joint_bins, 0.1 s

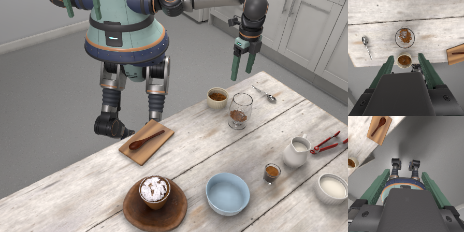R joints 144 5 -104 75 -36 98 -113, 347 15 416, 0 0 -100, 0 -100 0, 80. L joints 49 100 -35 101 100 -103 51, 307 521 228, 0 0 -100, 73 -69 0, 60. Torso joints 283. Camera 1083 438 787, -68 -14 -72, -19 98 -1

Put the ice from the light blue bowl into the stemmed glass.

done
